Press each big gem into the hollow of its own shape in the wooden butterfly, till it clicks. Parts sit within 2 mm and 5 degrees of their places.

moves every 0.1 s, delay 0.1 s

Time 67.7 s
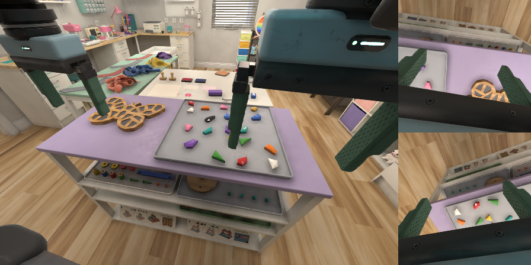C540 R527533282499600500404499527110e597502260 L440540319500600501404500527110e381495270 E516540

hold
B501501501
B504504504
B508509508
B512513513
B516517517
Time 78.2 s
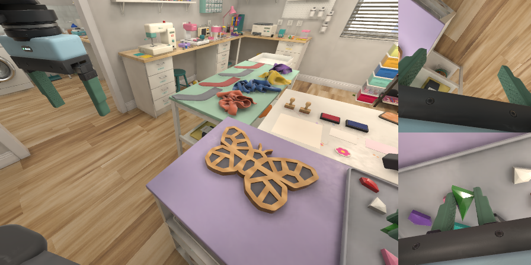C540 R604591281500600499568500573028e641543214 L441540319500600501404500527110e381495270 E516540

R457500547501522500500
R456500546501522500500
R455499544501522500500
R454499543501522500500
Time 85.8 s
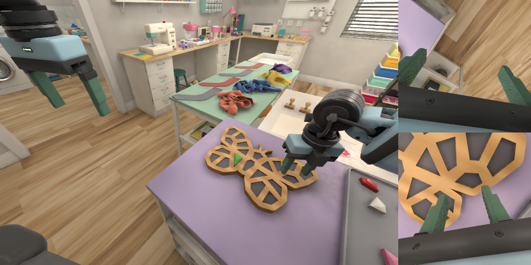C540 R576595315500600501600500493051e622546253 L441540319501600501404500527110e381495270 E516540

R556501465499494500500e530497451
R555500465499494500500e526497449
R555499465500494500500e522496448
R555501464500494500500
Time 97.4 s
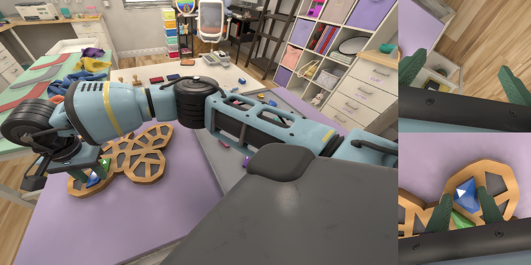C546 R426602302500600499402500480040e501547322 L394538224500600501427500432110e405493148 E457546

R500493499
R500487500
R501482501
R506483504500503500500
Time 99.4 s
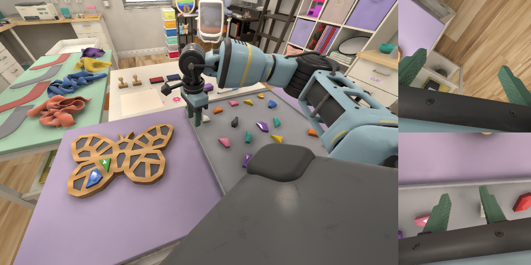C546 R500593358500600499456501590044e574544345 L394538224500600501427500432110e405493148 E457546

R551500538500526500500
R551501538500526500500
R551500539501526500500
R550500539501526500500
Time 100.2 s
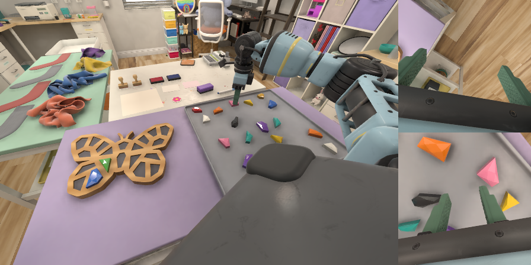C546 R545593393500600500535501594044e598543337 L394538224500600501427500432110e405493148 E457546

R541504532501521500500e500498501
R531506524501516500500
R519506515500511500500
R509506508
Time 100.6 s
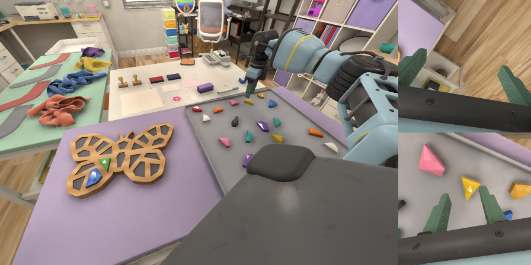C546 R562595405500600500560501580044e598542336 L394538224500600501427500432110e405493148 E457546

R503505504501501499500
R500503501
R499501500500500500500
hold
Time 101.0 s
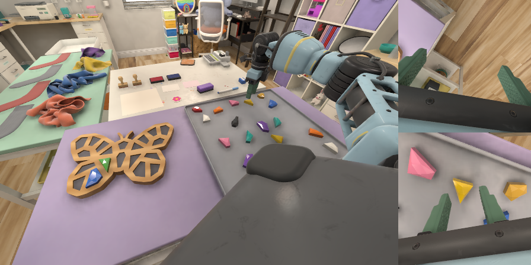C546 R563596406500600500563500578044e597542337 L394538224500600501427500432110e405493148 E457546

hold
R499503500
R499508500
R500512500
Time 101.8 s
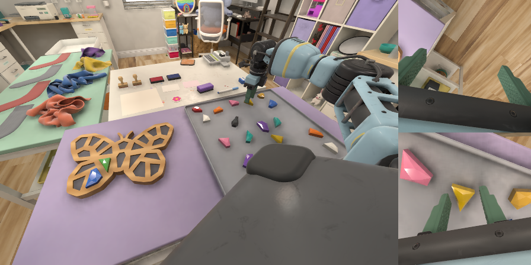C546 R563603406500600500562500579044e597544337 L394538224500600501427500432110e405493148 E457546

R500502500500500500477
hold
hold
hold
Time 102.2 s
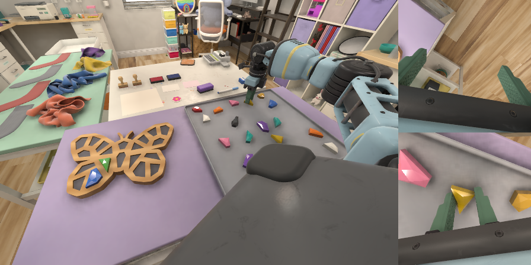C546 R563604406500600500562500579030e597544337 L394538224500600501427500432110e405493148 E457546

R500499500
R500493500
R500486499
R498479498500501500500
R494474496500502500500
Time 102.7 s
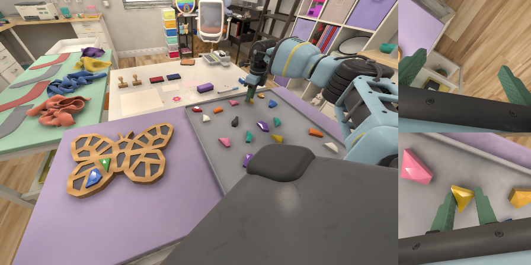C546 R563601406500600500562500579030e597544337 L394538224500600501427500432110e405493148 E457546

R484476491500505500500
R473483485500508500500
R461491478500512500500
R452497473499515500500
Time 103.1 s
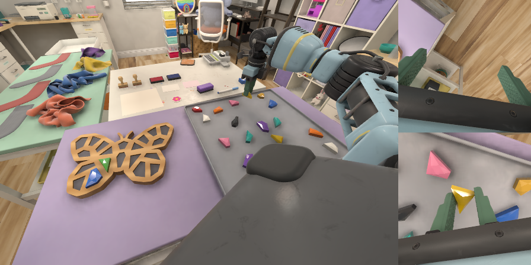C546 R556591402500600500568500574029e597542337 L394538224500600501427500432110e405493148 E457546

R448500470499516500500
R446501469500517500500e482498509
R446500470500517500500
R447499470499517500500
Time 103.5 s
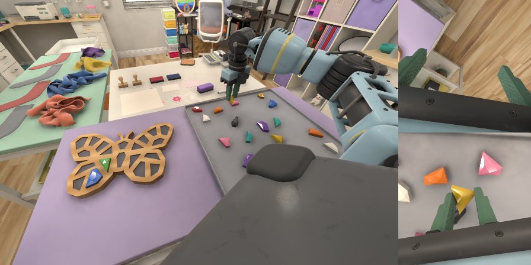C546 R534591389500600501583499555029e592542339 L394538224500600501427500432110e405493148 E457546

R447501470499517500500
R446501470500517500500
R446500470500517500500
R447499470500517500500e461498508
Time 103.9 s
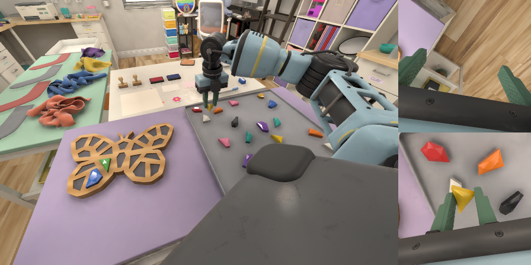C546 R510591376501600500595499532029e580543344 L394538224500600501427500432110e405493148 E457546

R447499470500517500500
R446500470500516501500
R446500470500516501500
R446500470500517500500
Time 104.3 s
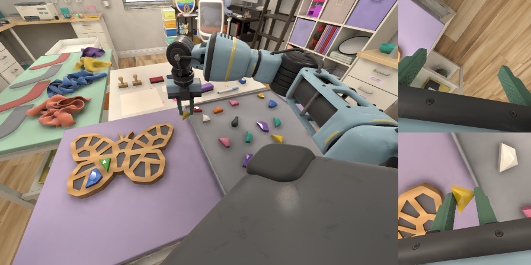C546 R487591363500600500600500508029e562543346 L394538224500600501427500432110e405493148 E457546

R446500470500517500500
R446500470500517500500
R446499470500517501500
R447499470500517501500e448497483
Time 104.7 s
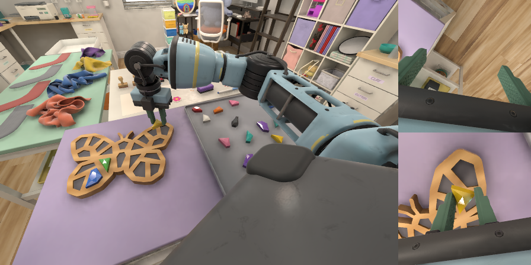C546 R463591349501600500598499482029e539543344 L394538224499600501427500432110e405493148 E457546

R447500470500516500500e447495478
R447502471501516500500
R452506473501515501500
R459508477500513501500
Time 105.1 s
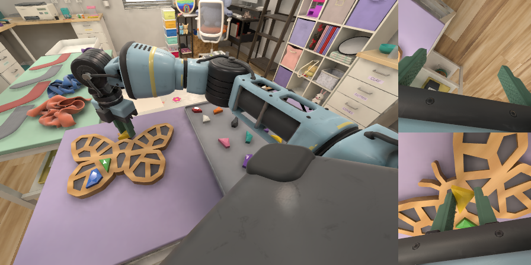C546 R439592336501600500591499458029e516542334 L394538224499600501427500432110e405493148 E457546

R470510484500509501500
R482511490500505500500
R492509496500503500500
R498506499
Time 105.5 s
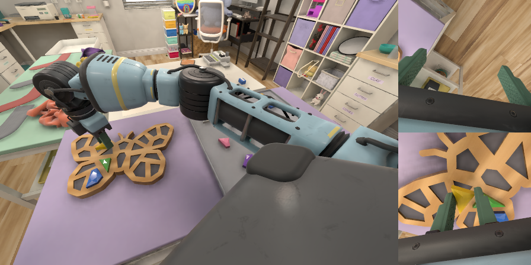C546 R426596328501600500584499445029e502544324 L394538224500600501427500432110e405493148 E457546

R500503500
hold
hold
R501505500500499501500
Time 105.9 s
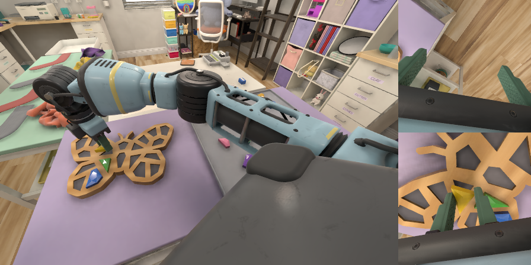C546 R425598328500600500583500444029e502544324 L394538224500600501427500432110e405493148 E457546

R501511501
R501511502
R499508502
R498504500
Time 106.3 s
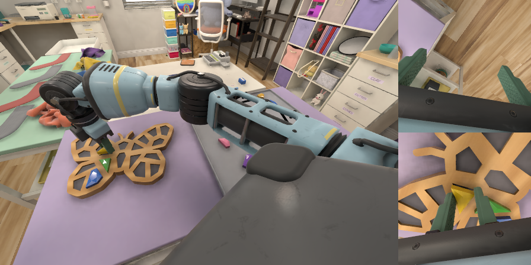C546 R425601328500600500583500445029e503546324 L394538224500600501427500432110e405493148 E457546

R499503498
R501503498
R502503498500500500500
R503504499
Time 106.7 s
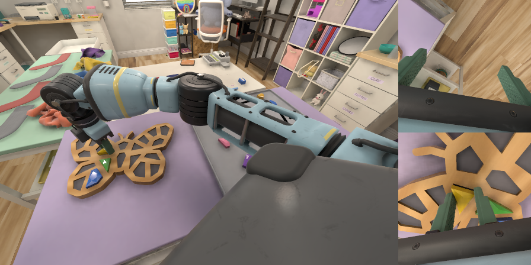C546 R425602328499600500583501445029e503547324 L394538224500600501427500432110e405493148 E457546

R502503501
R500502502
R499502503
R499504501
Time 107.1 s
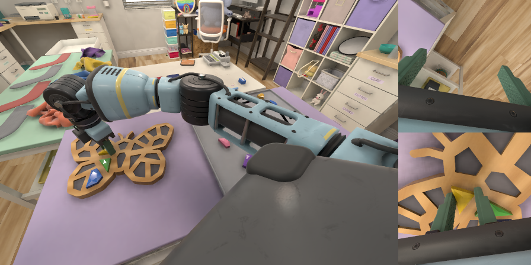C546 R425603328499600500583501445029e503547325 L394538224500600501427500432110e405493148 E457546

R499506500
R499508500
R500510500
R500512500
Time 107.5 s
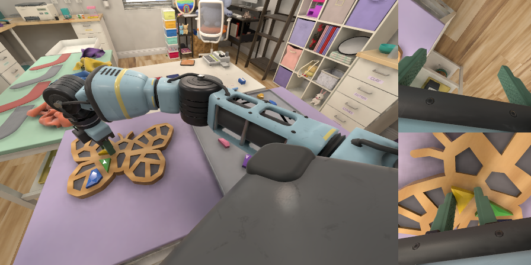C546 R425603328499600500583501445029e502547325 L394538224499600501427500432110e405493148 E457546

R500514500
hold
hold
R500509501
R500505501
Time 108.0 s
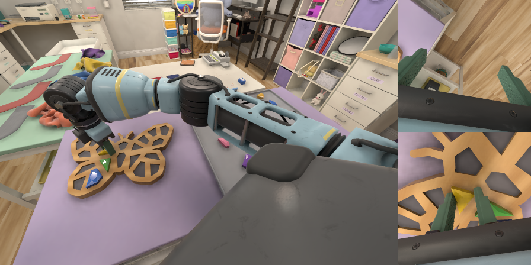C546 R425603328499600500583501445029e502548325 L394538224499600501427500432110e405493148 E457546

R500502501
R500500500
R500499500
hold
hold
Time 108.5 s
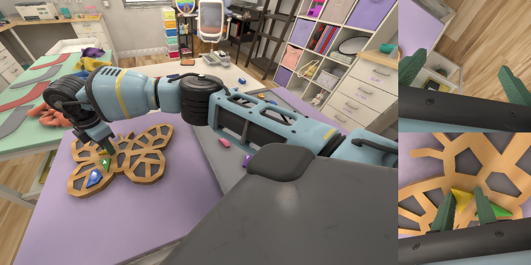C546 R425603328499600500583501445029e503547324 L394538224500600501427500432110e405493148 E457546

R500499501500500500510
R500499501500500500505
hold
hold
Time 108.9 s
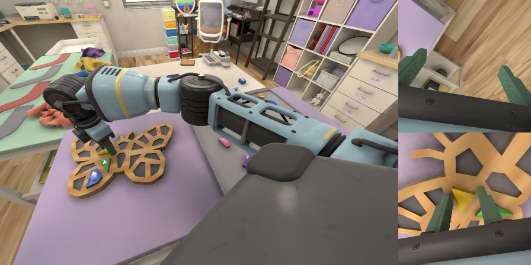C546 R425603328499600500583501445034e503547325 L394538224500600501427500432110e405493148 E457546

R500498499
R500494499
R500488500
R500483501
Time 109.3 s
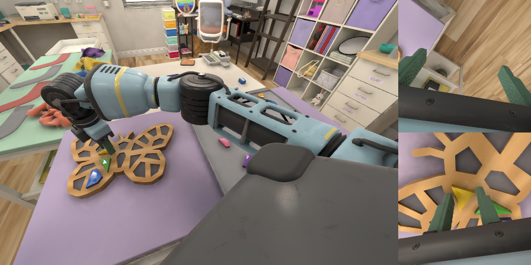C546 R425601328499600500583501445034e503547325 L394538224500600501427500432110e405493148 E457546

R504483503500497500500
R511487506500494500500
R522491512500489500513
R534496519500483500500
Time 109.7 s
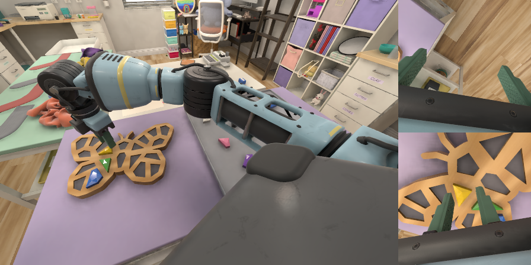C546 R429594330499600500587501450035e505543327 L394538224500600501427500432110e405493148 E457546

R544500525500478499500
R551501529500474499500
R554500530500473500500
R555500530500473500500
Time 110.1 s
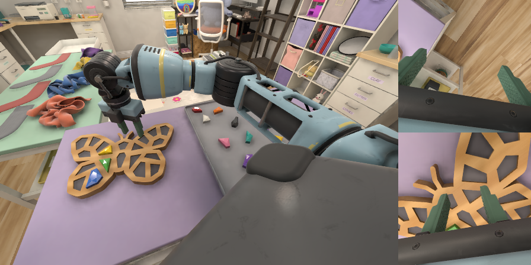C546 R449594342499600501599501483047e523544338 L394538224500600501427500432110e405493148 E457546

R554500530500472499500
R554501531500472499500
R554501530500473499500
R553500530500473499500e547495504
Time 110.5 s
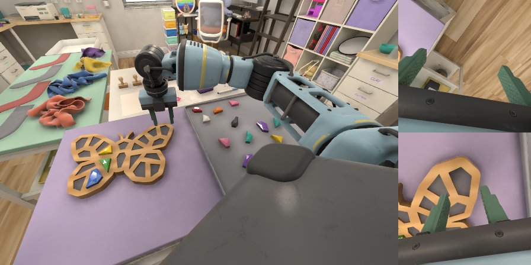C546 R473594355499600501597501525047e547545345 L394538224500600501427500432110e405493148 E457546

R553500530500472499500
R554500531500472500500
R554500530500472500500
R554500531500472500500
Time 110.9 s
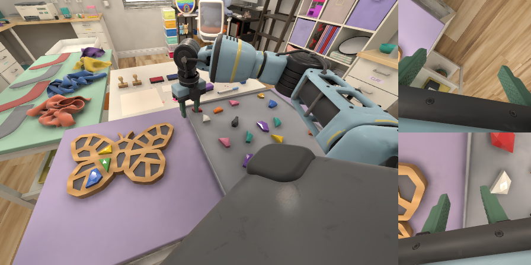C546 R496593368499600500578500562047e568543346 L394538224500600501427500432110e405493148 E457546

R553500530500472500500
R553500530500473499500
R554500531500472499500
R554500531500472500500e527495490
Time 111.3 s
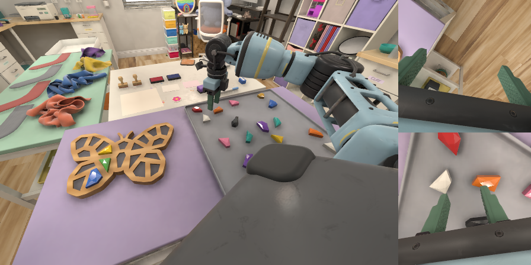C546 R520593382500600500546500589047e584543342 L394538224500600501427500432110e405493148 E457546

R553500530501472500500
R553500531501472500500
R554501531500472500500
R554500531500472500500
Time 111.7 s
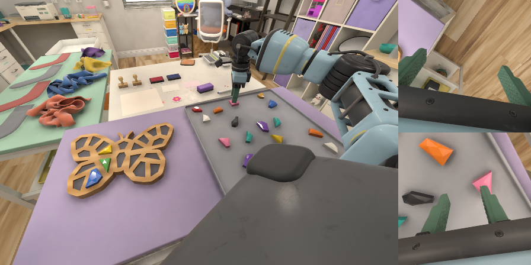C546 R544593396499600500506500600047e594542338 L394538224500600501427500432110e405493148 E457546

R553500530501472500500
R553501530501472500500
R551502529501474499500
R545504527501476499500
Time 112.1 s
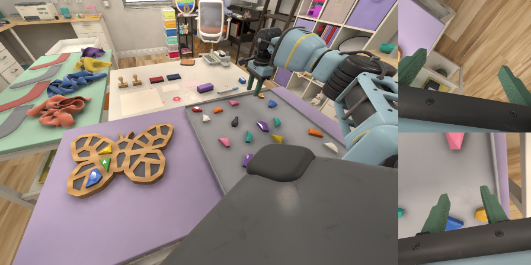C546 R567593409499600499465500594047e597542337 L394538224500600501427500432110e405493148 E457546

R535505522501481500500
R522506514501487500500
R511505508501493499500
R504504504501497499500
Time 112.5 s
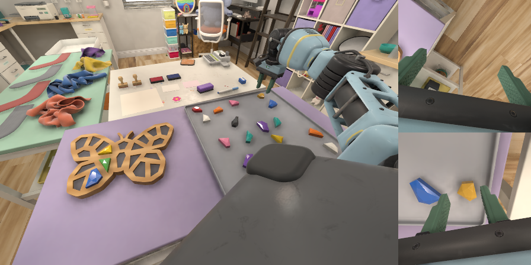C546 R581596416500600500443500582047e591542340 L394538224500600501427500432110e405493148 E457546

R500503502
hold
hold
hold
R500504500
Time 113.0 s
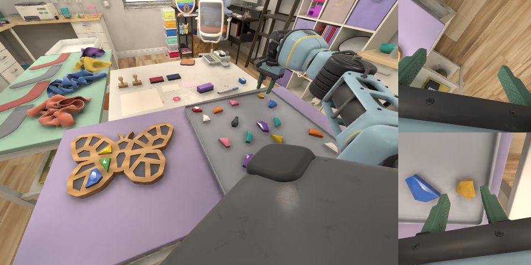C546 R582597417500600500442500581047e590543340 L394538224500600501427500432110e405493148 E457546

R501508500
R501512500
R501514500
R500513501
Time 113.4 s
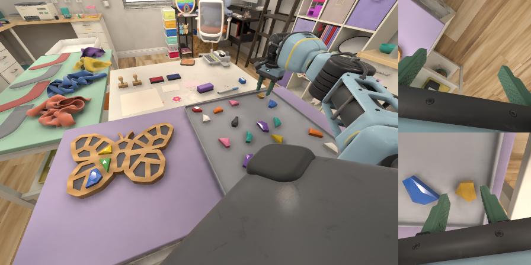C546 R582600417500600500442500581047e590544340 L394538224500600501427500432110e405493148 E457546

R500510500
R500505500
R501502500500500500476
R500501500
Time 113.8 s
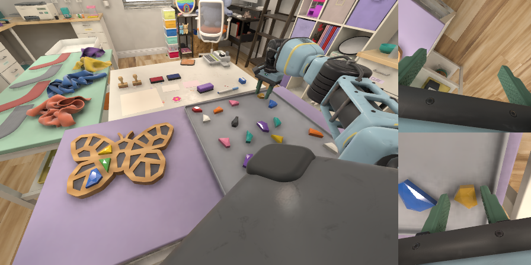C546 R582604417500600500442500581047e590546340 L394538224500600501427500432110e405493148 E457546

hold
hold
R500499500
R500494500
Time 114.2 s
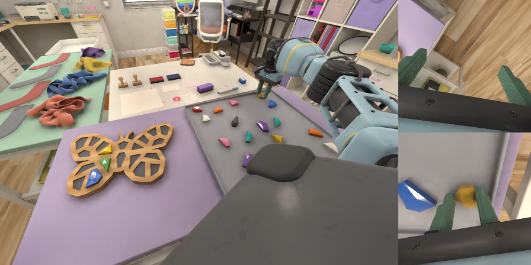C546 R582604417500600500442500581032e589546340 L394538224500600501427500432110e405493148 E457546

R500487500
R498479498500501500500
R493474496500503500500
R483477490500508500500e511489497
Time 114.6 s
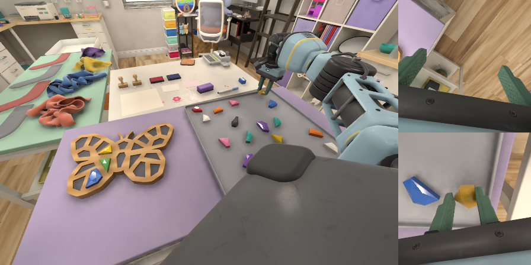C546 R581597417500600500443500582032e590544340 L394538224500600501427500432110e405493148 E457546

R471483484499513500500
R459491477499519500500
R449498471499523500500
R444500469499525500500
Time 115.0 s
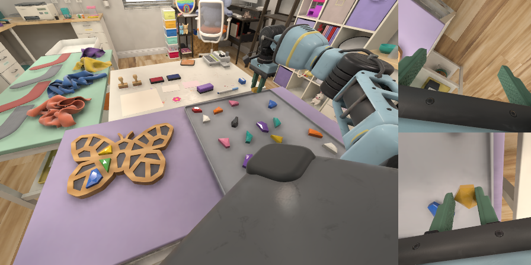C546 R567592409501600500463500593032e595541338 L394538224500600501427500432110e405493148 E457546

R442500468499526501500
R441500468500526501500
R442500468500526500500
R441500468499526500500e481499508
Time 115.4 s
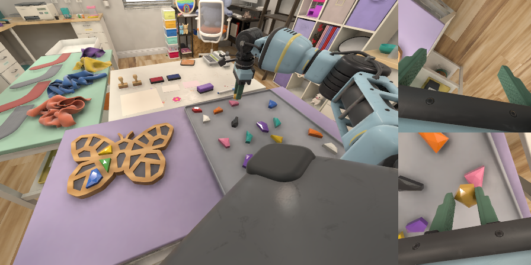C546 R541592395500600501501499600032e595542338 L394538224500600501427500432110e405493148 E457546

R442501469499526500500e475499510
R442500469500526500500e472501510
R442500468500526500500e468501510
R442500468499526501500e463500510
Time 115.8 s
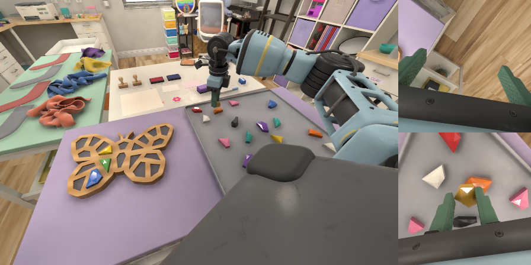C546 R516592381501600501539499592032e584542342 L394538224500600501427500432110e405493148 E457546

R442499469499526501500
R442500469500526500500
R443500469500526500500
R442500469500527500500
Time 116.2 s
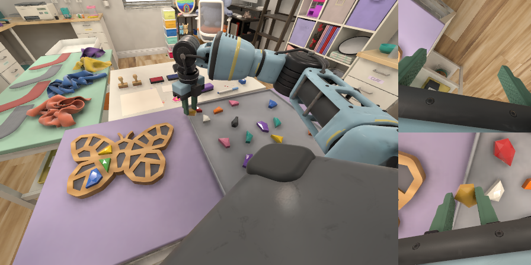C546 R490592367500600500572500570032e567543346 L394538224499600501427500432110e405493148 E457546

R442500469500527500500
R442500468500526500500
R442500469501526501500e447496490
R443500469501526501500
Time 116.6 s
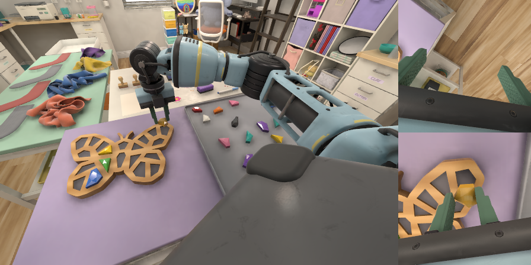C546 R464592353501600500593500536032e544543345 L394538224499600501427500432110e405493148 E457546

R444501469500525500500
R448505472500523500500
R455508476500520501500
R469510483500514501500
